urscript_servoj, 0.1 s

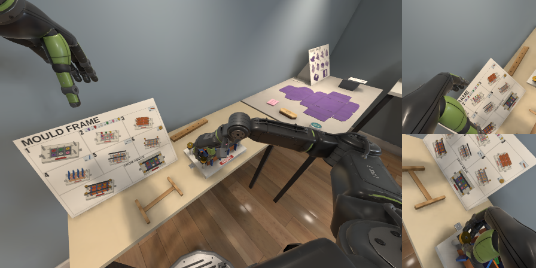R joints 65 56 -70 119 70 -59 13, 441 -142 87, 0 0 -100, 66 75 0, 15, tips 11 32 123, 24 64 125, 5 59 124, -10 43 56, -22 42 51. L joints 124 36 -77 101 90 -102 64, 443 126 424, 0 0 -100, -100 0 0, 96, tips 15 12 123, 21 -106 124, 4 -106 125, -13 -107 122, -28 -104 102. Torso joints 356. Base. Camera 102 -26 551, 70 -21 -68, -29 -96 0
servoj([1.1392, 0.9798, -1.2260, 2.0783, 1.2139, -1.0343, 0.2261]) # right
rq_move(216) # right
set_thumb([0.011, 0.032, 0.123]) # right
set_index([0.024, 0.064, 0.125]) # right
set_middle([0.005, 0.059, 0.124]) # right
set_ring([-0.010, 0.043, 0.056]) # right
set_little([-0.022, 0.042, 0.051]) # right
servoj([2.1678, 0.6350, -1.3429, 1.7625, 1.5699, -1.7743, 1.1237]) # left
rq_move(0) # left
set_thumb([0.015, 0.012, 0.123]) # left
set_index([0.021, -0.106, 0.124]) # left
set_middle([0.004, -0.106, 0.125]) # left
set_ring([-0.013, -0.107, 0.122]) # left
set_little([-0.028, -0.104, 0.102]) # left
set_torso([0.356])
set_base([0.000, 0.000, 0.0000])

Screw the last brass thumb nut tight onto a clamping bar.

servoj([1.1423, 0.9748, -1.2357, 2.1282, 1.0966, -1.0758, 0.4315]) # right
rq_move(255) # right
set_thumb([0.029, 0.060, 0.110]) # right
set_index([0.021, 0.045, 0.118]) # right
set_middle([0.006, 0.049, 0.119]) # right
set_little([-0.021, 0.041, 0.051]) # right
servoj([2.1692, 0.6353, -1.3422, 1.7614, 1.5710, -1.7753, 1.1228]) # left
set_base([0.000, 0.000, 0.0003])
